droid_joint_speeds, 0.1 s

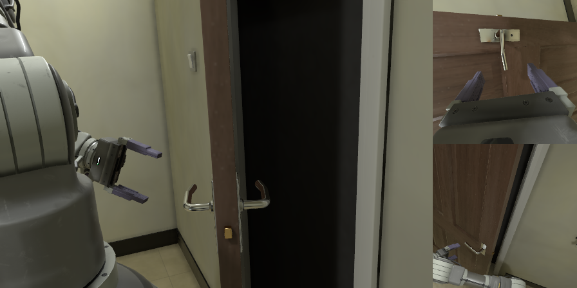R joints -59 62 -19 95 -38 75 49, 431 150 1052, 17 -92 -34, -25 30 -92, 94. Torso joints 283. Camera -204 -343 1331, 86 44 -26, 43 -90 -7

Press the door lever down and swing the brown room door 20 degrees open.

[0.00, 0.00, 0.00, 0.00, 0.00, 0.00, 0.00, 0.00, 0.000]
